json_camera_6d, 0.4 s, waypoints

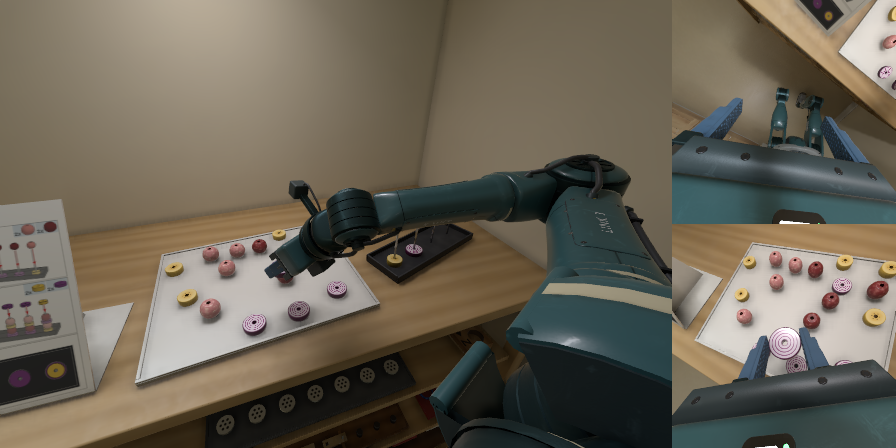R -98 73 513, -57 39 72, 59 -42 69, 42. L -364 83 111, 0 86 51, 75 -34 56, 110. Base. Head -41 31. Camera 451, 0 -86 -51
{"right": {"position": [-0.098, 0.073, 0.513], "rotation": [-0.569, -0.822, -0.011, 0.588, -0.416, 0.694], "gripper": 0.042}, "left": {"position": [-0.364, 0.083, 0.111], "rotation": [-0.657, -0.387, 0.647, 0.754, -0.338, 0.563], "gripper": 0.110}, "base": [0.000, 0.000, 0.000], "head": [-0.715, 0.540]}

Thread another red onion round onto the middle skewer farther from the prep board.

{"right": {"position": [-0.007, 0.028, 0.536], "rotation": [-0.511, -0.858, 0.052, 0.690, -0.373, 0.620], "gripper": 0.035}, "left": {"position": [-0.363, 0.082, 0.111], "rotation": [-0.657, -0.388, 0.647, 0.754, -0.337, 0.563], "gripper": 0.110}, "base": [0.000, 0.000, 0.000], "head": [-0.714, 0.540]}
